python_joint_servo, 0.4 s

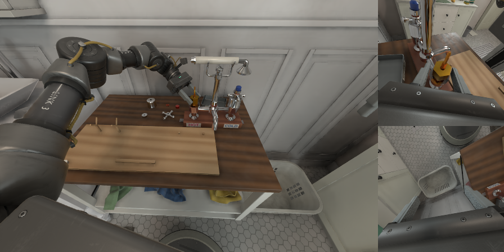R joints -27 147 43 96 -84 48 134, 473 -360 271, 0 0 -100, 0 100 0, 110. L joints 106 26 -121 60 -26 78 -125, 626 141 132, -32 -78 -53, -93 38 0, 51. Torso joints 577. Base. Head 16 44. Camera 130 22 457, 69 20 -70, 28 -96 0
right.servo_j([-0.466, 2.560, 0.757, 1.681, -1.457, 0.837, 2.340])
right.gripper.move(0.110)
left.servo_j([1.854, 0.446, -2.118, 1.040, -0.459, 1.360, -2.180])
left.gripper.move(0.051)
torso.move(0.577)
base.move(0.000, 0.000, 0.000)
head.move(0.279, 0.771)

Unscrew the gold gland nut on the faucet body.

right.servo_j([-0.467, 2.560, 0.756, 1.679, -1.457, 0.837, 2.339])
left.servo_j([1.854, 0.358, -2.216, 0.915, -0.407, 1.524, -2.228])
left.gripper.move(0.021)
base.move(0.000, 0.000, 0.001)
